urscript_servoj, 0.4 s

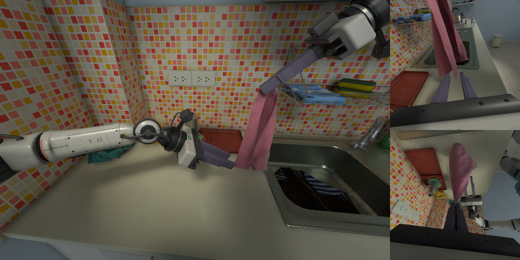R joints 135 38 -117 69 -27 77 -50, 539 -136 359, 15 66 -73, -98 21 0, 2. L joints 86 39 -88 104 -73 32 -23, 497 -61 141, 19 -85 -50, -97 -22 1, 32. Torso joints 362. Base. Head 6 31. Camera 159 9 454, 85 9 -52, 10 -99 0
servoj([2.3563, 0.6705, -2.0425, 1.2057, -0.4625, 1.3485, -0.8808]) # right
rq_move(251) # right
servoj([1.4997, 0.6801, -1.5337, 1.8171, -1.2746, 0.5651, -0.3999]) # left
rq_move(192) # left
set_torso([0.362])
set_base([0.000, 0.000, 0.0000])
set_head([0.1011, 0.5497])

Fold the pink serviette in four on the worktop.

servoj([2.3563, 0.6705, -2.0426, 1.2058, -0.4622, 1.3485, -0.8800]) # right
rq_move(249) # right
servoj([1.5003, 0.6734, -1.5371, 1.8128, -1.2821, 0.5609, -0.3935]) # left
set_base([0.000, 0.000, -0.0002])
